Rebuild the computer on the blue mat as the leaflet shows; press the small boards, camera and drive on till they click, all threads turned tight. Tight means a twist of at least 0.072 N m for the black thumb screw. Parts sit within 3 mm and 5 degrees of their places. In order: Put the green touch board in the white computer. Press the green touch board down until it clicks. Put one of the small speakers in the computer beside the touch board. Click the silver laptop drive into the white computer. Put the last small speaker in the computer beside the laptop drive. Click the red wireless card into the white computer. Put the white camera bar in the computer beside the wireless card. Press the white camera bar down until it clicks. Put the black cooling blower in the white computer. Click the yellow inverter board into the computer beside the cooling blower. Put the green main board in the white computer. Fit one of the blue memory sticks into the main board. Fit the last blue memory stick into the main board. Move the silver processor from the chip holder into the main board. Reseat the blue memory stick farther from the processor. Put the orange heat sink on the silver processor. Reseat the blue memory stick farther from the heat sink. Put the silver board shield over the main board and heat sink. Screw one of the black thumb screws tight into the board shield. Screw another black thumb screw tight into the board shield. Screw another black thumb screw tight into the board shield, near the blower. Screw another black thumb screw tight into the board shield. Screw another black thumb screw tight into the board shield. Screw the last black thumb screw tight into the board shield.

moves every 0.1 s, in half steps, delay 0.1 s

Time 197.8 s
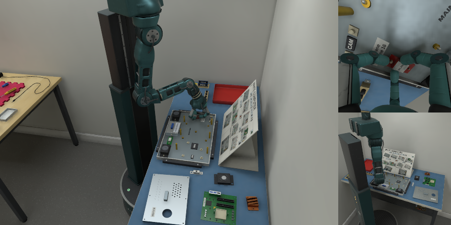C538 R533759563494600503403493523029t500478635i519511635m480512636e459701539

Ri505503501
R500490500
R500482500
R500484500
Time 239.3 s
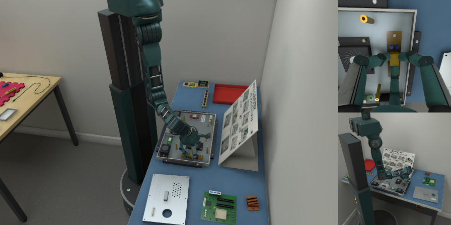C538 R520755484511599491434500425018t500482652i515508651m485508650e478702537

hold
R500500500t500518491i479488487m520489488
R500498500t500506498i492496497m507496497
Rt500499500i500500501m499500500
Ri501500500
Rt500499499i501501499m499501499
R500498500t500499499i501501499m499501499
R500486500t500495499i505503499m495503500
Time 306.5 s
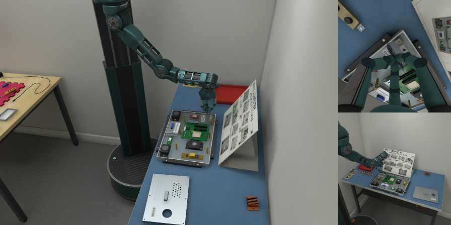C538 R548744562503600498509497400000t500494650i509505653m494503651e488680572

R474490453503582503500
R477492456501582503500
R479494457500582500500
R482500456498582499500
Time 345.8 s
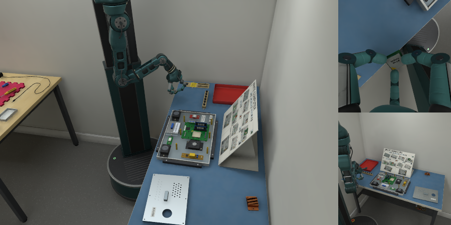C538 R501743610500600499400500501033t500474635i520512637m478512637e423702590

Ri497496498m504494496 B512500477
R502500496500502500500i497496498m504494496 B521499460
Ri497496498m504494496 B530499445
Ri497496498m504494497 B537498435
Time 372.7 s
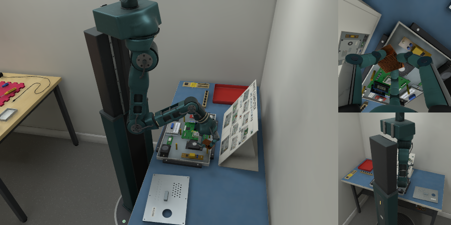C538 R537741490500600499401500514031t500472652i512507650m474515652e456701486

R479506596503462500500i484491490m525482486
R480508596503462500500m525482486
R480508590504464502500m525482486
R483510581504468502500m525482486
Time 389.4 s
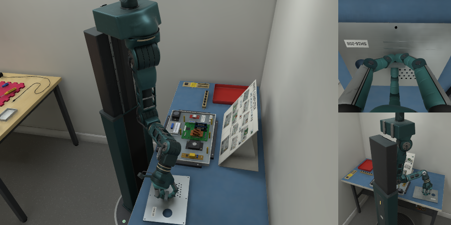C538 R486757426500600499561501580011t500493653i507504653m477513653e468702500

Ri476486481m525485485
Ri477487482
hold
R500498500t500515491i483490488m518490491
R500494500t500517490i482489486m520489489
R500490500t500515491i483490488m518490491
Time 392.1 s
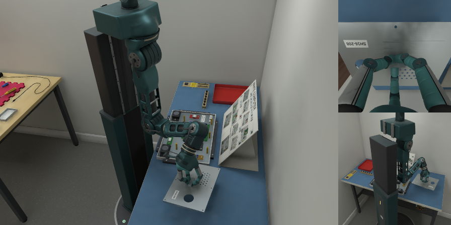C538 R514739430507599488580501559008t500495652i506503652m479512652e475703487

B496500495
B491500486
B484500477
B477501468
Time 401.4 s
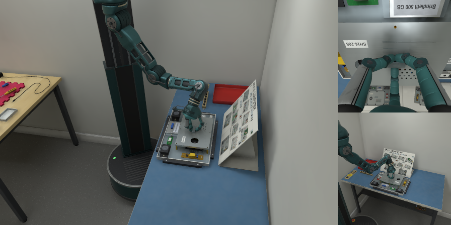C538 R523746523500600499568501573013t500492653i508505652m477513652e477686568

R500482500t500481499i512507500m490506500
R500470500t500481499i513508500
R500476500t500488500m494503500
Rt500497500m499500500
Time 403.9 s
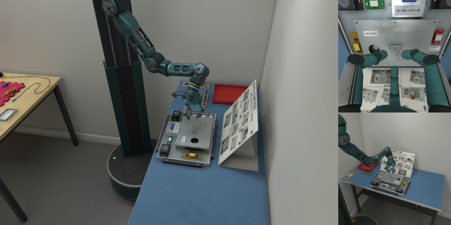C538 R523723523500600499568501573036t500474652i522513652m477513652e477668568

R508490529500474500500t500504500m504498500
R514500546500460500500t500504500i496498500m504498500
R520510559502450501500t500503499i496498498m504498498
R525522574502438501500t500509496i488493494m512493494
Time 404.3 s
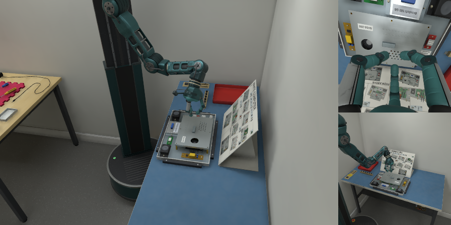C538 R525722530500600499552501586026t500479652i518511652m482510652e475670572

R528526584500428500500t500502500i497498499m503498499
R530530589500424500500t500507497i491495496m509495496
R530530589501424498500t500496503i505503504m495503504
R529532591501424498500t500497502i505503503m495503503
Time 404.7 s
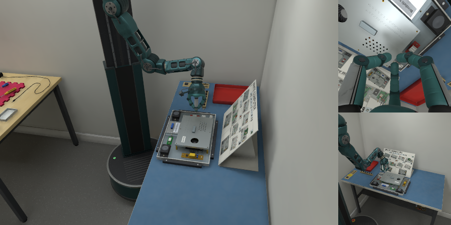C538 R531727547500600500503500600009t500485650i510506649m490506649e469675581

R529534591501424498500
R530534589500424500500
R530534589500424500500
R529534591503424499500
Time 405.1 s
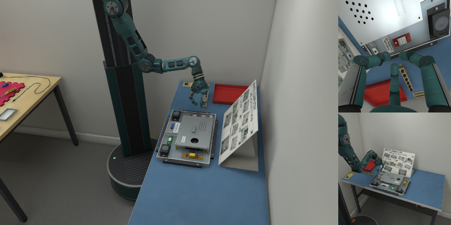C538 R537734565500600499451500587021t500481652i516509652m484509652e464678588

R530534589503424499500
R529536586501426498500
R527536581501430498500
R525534570503440499500
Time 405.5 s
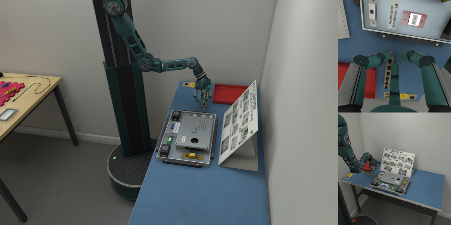C538 R543742583500600499413500550021t500481653i516509652m484509652e462679592

R521534555503452499500
R512536535503470499500
R505534519503484499500
R502522507
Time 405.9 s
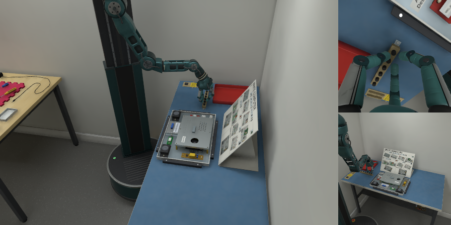C538 R547749593500600500402500522022t500481653i516509652m484509652e465678594

hold
R500500500500500500500
R498500499
R500502500
R501510496
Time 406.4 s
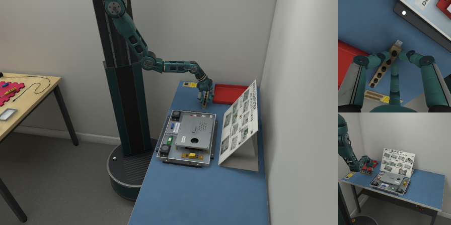C538 R547751594500600500402500520022t500481653i516509652m484509652e465678594

R502516494
R501518496
R501516498t500504500i498499500m503498500
R500514500t500505500i496498500m504498500
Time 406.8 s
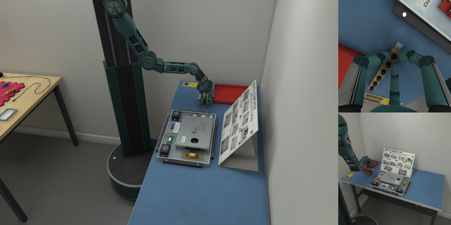C538 R547753593500600500402500520022t500481653i516509652m484509652e467677594

R500510500t500505500m504497500
Rt500505500i496498500m504497500
Rt500504500i496498500m504497500
R498500499t500502500i498499500m502499500
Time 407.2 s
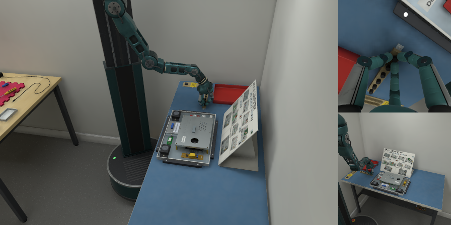C538 R547756593500600500402500520012t500486653i513508652m488507653e467677594

Rt500503498i496498497m505497497
Rt500506496i492495495m509495494
Rt500509495i489494493m511494493
Rt500508496
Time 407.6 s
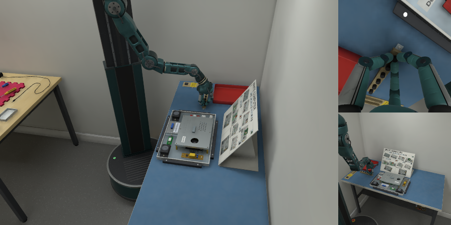C538 R547756593500600500402500520009t500488652i512507652m489506652e467677594

R500500500
R500496500i491494495
R500482500
R499466497
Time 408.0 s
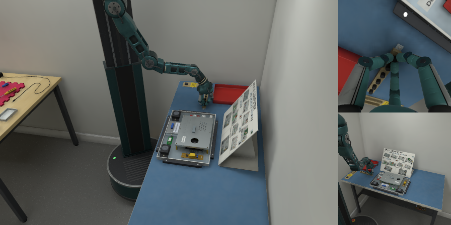C538 R547755593500600500402500520008t500488652i511507652m489506652e467677594

R495460492500502500500
R486462480500506500500
R475468460500512500500
R464474439499518502500
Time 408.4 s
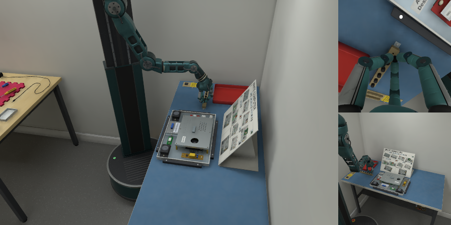C538 R546748592500600500402500522008t500488652i511507652m489506652e464678593

R455476423499522502500
R450478414500524500500
R446480408500526500500
R444482407497528501500
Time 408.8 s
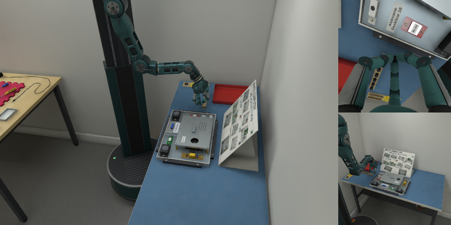C538 R538743577500600500407500536008t500488652i511507652m489506652e455681590

R444482407497528501500
R444484407499526502500
R446486406500526500500
R446490408500526500500
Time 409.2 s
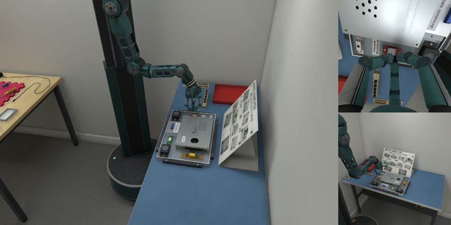C538 R526739558500600500415500553008t500488652i511507652m489506652e448683587

R444492407497528501500
R446494408497526501500
R451496417499524502500
R459500428500520500500
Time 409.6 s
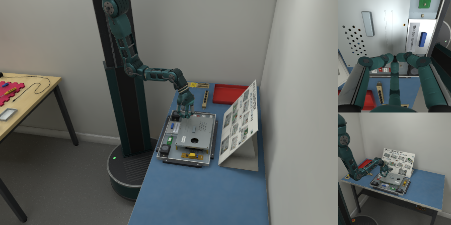C538 R515738539500600500427500568008t500488652i511507652m489506652e445683585

R471510448497516501500
R480518464497510501500
R489518483
R498512495
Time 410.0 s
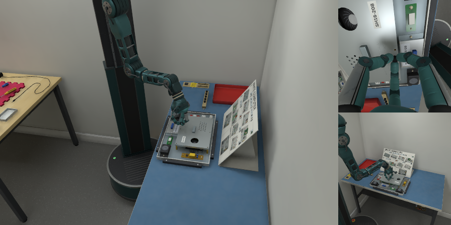C538 R508739527500600500435500576008t500488652i511507652m489506652e445683582

hold
R500502500
hold
hold
R500502500
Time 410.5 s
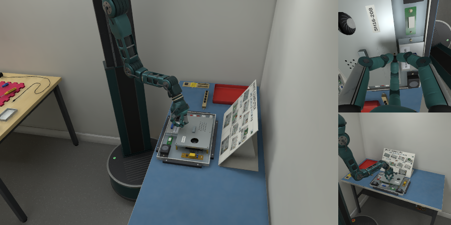C538 R507741527500600500436500577008t500488652i511507652m489506652e445683582

R501510503500502500500
R501516503
R501516503
R500512500
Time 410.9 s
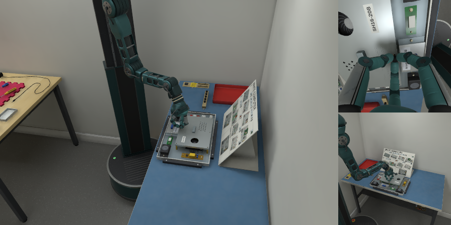C538 R507743527500600500436500577008t500488652i511507652m489506652e445683582

R500508500
R500506500
R500504500
hold
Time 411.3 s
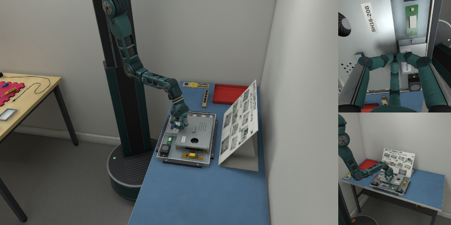C538 R508745527500600500436500577008t500488652i511507652m489506652e445683582

hold
hold
R500502500501508498500t500509496i489493494m511493494
R500504500501522498500t500509495i489493493m512493493
R499504502502552501500i489493493
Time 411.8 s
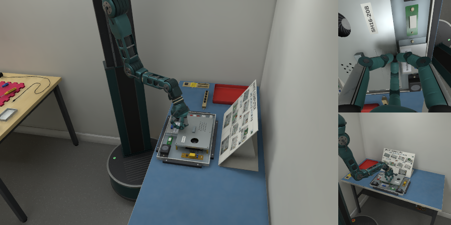C538 R508745527500600500438500578008t500488652i511507652m489506652e445683582

R499504502501580503500
R499504502502602501500
R499502502500616500500t500510495i489493494
R499502502499622502500i489493494
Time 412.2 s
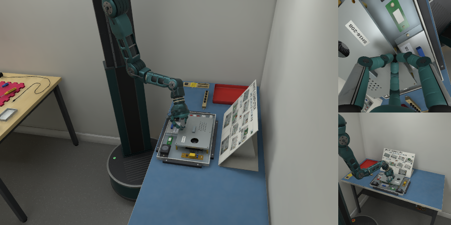C538 R508745527501600501483499598008t500488652i511506651m490506652e450682581

R501502503501622503500i489493494
R501502503501622503500i489492494
R501502503502624501500i490493494
R502502501502624501500t500504498i495496497m505497497
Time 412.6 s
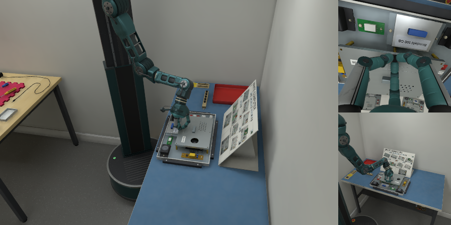C538 R508745527501600500563500578008t500488652i511506651m490506652e462677574

R502502501504622501500t500499500i501500500m500500501
R502502501503562503500m499501500
R502504501502470501500t500499500i501501500m498501500
R501504503500404500500t500498500i502501500
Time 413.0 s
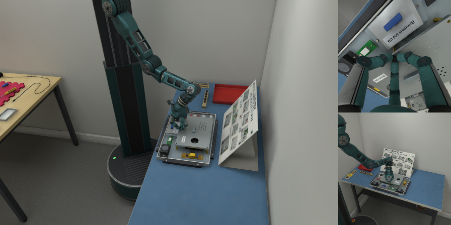C538 R508746527500600500599500516011t500486652i512507652m489506652e473669565

R499500504500382500500t500497500i503502500m497502500
R499500504500378500500t500495500i505503501m494504501
R500500500500376500500t500495500m493504501
R503500497499376497500i502501501
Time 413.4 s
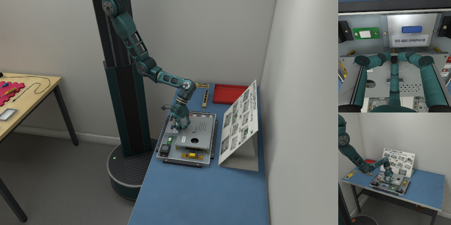C538 R507746527500600501562499578018t500481653i515509652m486508652e463677574

R511500494500376496500t500498499m495503501
R516500493498380495500
R526500495498388493500t500498500m497502502
R516504498498404499500t500502500i496497498m502499499
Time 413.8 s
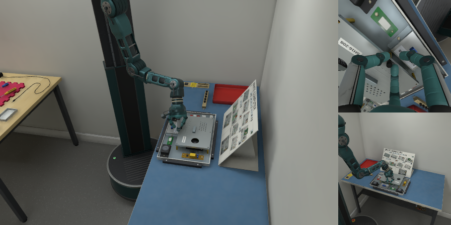C538 R506746527500600501482499598025t500479651i517510653m481511652e449682581

R504502500498436499500t500507498i491495495m509495496
R496500500499470497500t500511496i486492493m513492494
R494500500501498498500
R498498499501522498500
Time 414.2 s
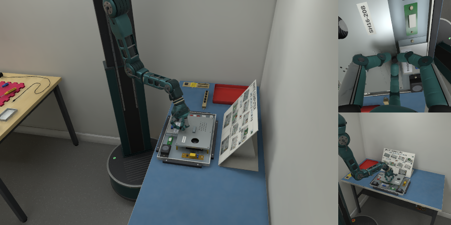C538 R508746527499600500438500578012t500485650i511507650m487507649e445683582

R502500501502556501500t500502500i497498499m502499500
R502500501502586501500
R502500501500606500500t500503499m503498499
R500500500499616502500t500504498i494497497m504497498
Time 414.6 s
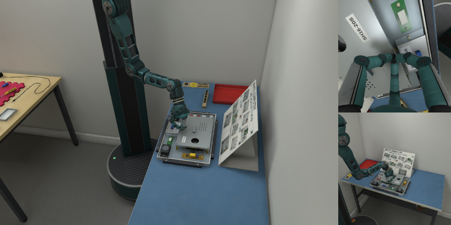C538 R508746527500600501468499595010t500485650i510506650m489506649e448682581

R500500500499622502500t500505498i493496496m506496497
R500500500499622502500t500506497m506496496
R501500498499624502500i493496496
R501500498502624501500t500504498i494496497m506496497
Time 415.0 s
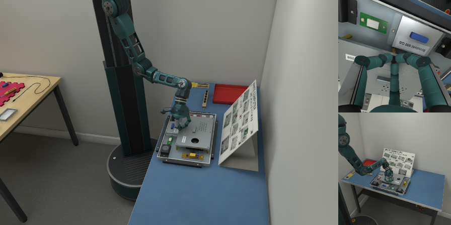C538 R508746527501600500549500587009t500486650i509505650m489506649e460678576

R498500499502622501500t500502499i497498498m502499499
R498500499502616501500t500499500i501500500m500500501
R498500499502544501500m499501500
R498500499502454501500t500498500i501501500
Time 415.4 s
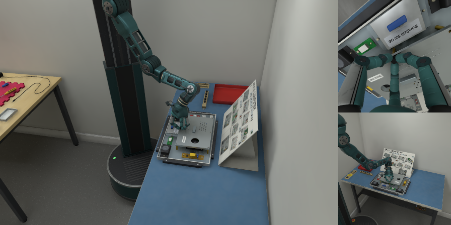C538 R508746527501600499598499520010t500486650i510506650m488507650e472670566

R497500501500394500500t500499500
R497498501500378500500
R499500502500376500500
R500500500498376499500
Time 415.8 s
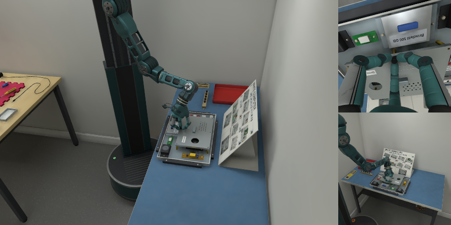C538 R508746527500600501574499567013t500484650i512507650m487508650e465675572

R500502500499378497500
R500500500499378497500
R500500500499384497500
R500498500499392497500
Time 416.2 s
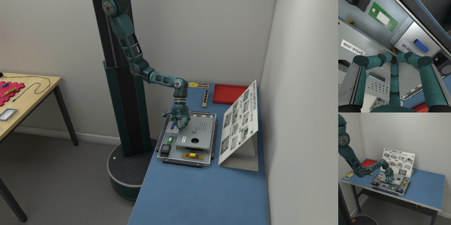C538 R507746527499600501497499600013t500484650i512507650m487507650e452681580

R501498498499410497500t500495503i500500503m499501503
R503500499499442497500
Rt500496502i499499502m500500503
R500500500501502498500m503498501
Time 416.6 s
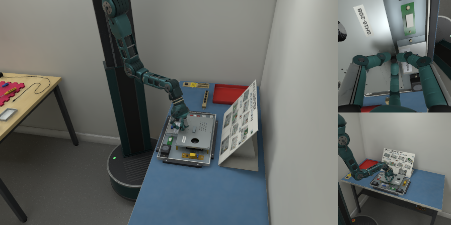C538 R507746527499600500440500580016t500481652i512507652m486508652e446683582

R500502500501530498500t500503499i496498498m503499499
R500502500500564500500t500508497i491495495m507496495
R500502500500590500500t500512496i487492492m511493493
R503500499500608500500t500509496i487493492m511494493
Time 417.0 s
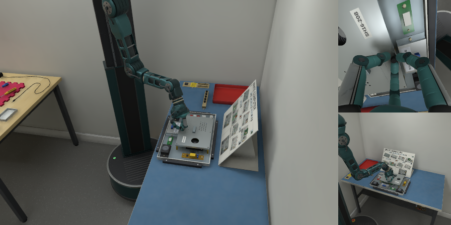C538 R507746527500600500456500590011t500483651i510505652m489506651e447682582

R503500499500618500500
R503500499499622502500m511494494
R501498496501624503500i489494493
R501498496501624503500
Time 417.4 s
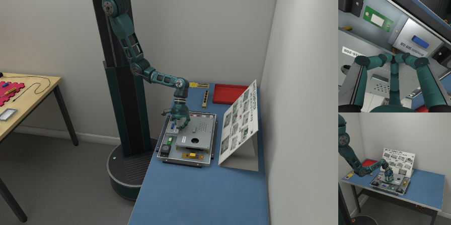C538 R508746527501600500533499594007t500485651i508505651m489506651e457679578

R500498496502624501500t500505498i492495496m508495496
R497498497502622501500t500502499i497498498m503498498
R497498497501614503500t500499500i501500500m499500500
R494498498501574503500t500499500m499501500
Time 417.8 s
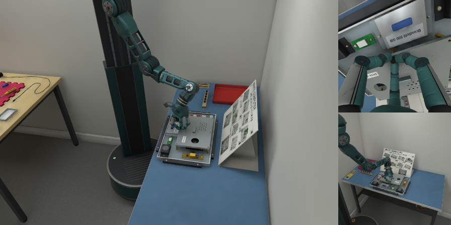C538 R508746527502600500593499536008t500485651i508505651m489506651e470672568

R494498498501532503500t500498500i501501500m499501500
Rt500497500i501501499m498501499
Rt500499500
R499500502503490499500t500501500
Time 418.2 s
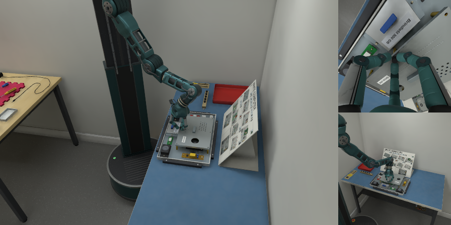C538 R508746527500600499600500503014t500483651i512507652m487507651e474668564

R502500501503452499500
R502502501501408498500t500501500i499499499
R500500500500384500500
R497500501498378499500
